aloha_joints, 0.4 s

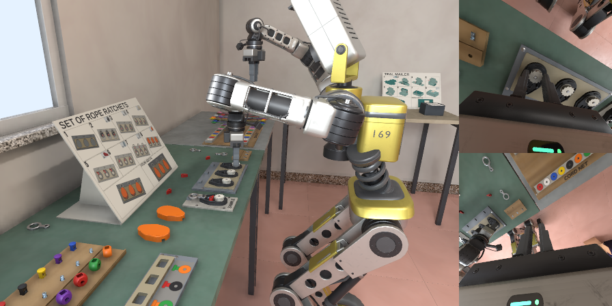R joints 144 56 -114 90 -60 112 -131, 391 -329 314, 0 0 -100, -27 -96 0, 15. L joints 103 4 -108 92 -77 73 -76, 388 -50 35, 0 0 -100, -33 95 0, 27. Torso joints 288. Base. Camera 89 1001 425, 28 -91 -31, -96 -29 0
[1.801, 0.066, -1.882, 1.612, -1.346, 1.277, -1.333, 0.25, 2.517, 0.978, -1.989, 1.566, -1.056, 1.963, -2.290, 0.13, 0.288, 0.000, 0.000, 0.000]

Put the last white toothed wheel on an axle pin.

[1.798, 0.066, -1.885, 1.612, -1.349, 1.274, -1.331, 0.37, 2.517, 0.978, -1.989, 1.566, -1.056, 1.963, -2.290, 0.13, 0.288, 0.000, 0.000, 0.000]
